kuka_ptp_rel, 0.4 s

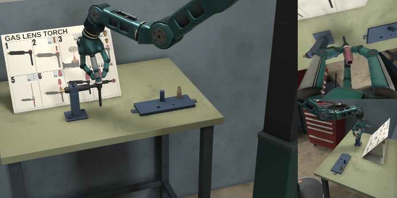R joints -11 43 59 6 -73 168, 617 109 1010, -17 -7 -98, -91 -37 18, 22, tips 0 -19 152, 17 10 152, -18 10 152. Torso joints 823. Base. Camera -671 1143 1771, 62 -63 -46, -72 -70 -2

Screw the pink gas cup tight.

PTP_REL {A1 0.71, A2 0.51, A3 -1.05, A4 7.28, A5 -2.15, A6 -15.34}
GRIP(29.0)
SET_thumb({thumb_x 0.0, thumb_y -4.6, thumb_z 0.6})
SET_index({index_x 4.5, index_y 2.9, index_z 0.8})
SET_middle({middle_x -4.4, middle_y 2.8, middle_z 0.7})
